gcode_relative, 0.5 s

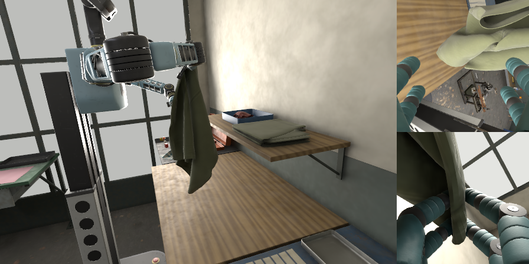R 401 -46 660, 9 100 0, -82 7 57, 0, tips 20 -8 132, 19 8 133, -19 1 130, -19 -13 131. L 393 196 390, 11 -82 -57, -27 -58 77, 90, tips 18 53 131, 19 -53 131, -19 -53 131, -19 53 131. Base. Camera 189 -989 589, 24 94 -25, 96 -27 -8

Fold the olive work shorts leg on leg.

T1 G91 G1 X-0.4 Y0.2 Z9.1 A-0.4 B-4.4 C0.0 S0.0
T2 G91 G1 X-2.0 Y17.9 Z-8.5 A0.7 B15.7 C10.9 S90.3
